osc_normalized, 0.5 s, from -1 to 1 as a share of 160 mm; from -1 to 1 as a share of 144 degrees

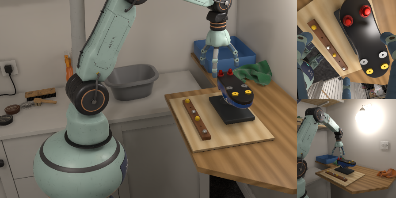R 459 210 1105, 0 0 -100, 64 -77 0, 134, tips 0 -75 147, 65 38 147, -65 38 147. Base. Camera 184 -1139 1690, 0 89 -46, 100 -4 -7

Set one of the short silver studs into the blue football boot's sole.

[-0.173, -0.404, 0.015, 0.001, 0.000, 0.258, -0.40, 0.000, 0.049, 0.001, -0.081, -0.049, 0.002, 0.087, -0.051, 0.001, 0.000, 0.000, 0.000]
